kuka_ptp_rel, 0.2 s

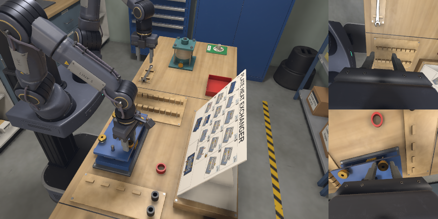R joints -7 25 -14 104 -18 51 14, 444 -267 106, 0 0 -100, -15 -99 0, 39. L joints -41 12 -24 111 -16 65 115, 371 155 202, 0 0 -100, 100 0 0, 50. Torso joints 482. Base. Camera 668 -753 756, -15 72 -67, 97 24 4

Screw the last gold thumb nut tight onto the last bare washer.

R: PTP_REL {A1 4.18, A2 -0.26, A3 5.32, A4 -0.02, A5 -2.82, A6 0.76, A7 -23.14}
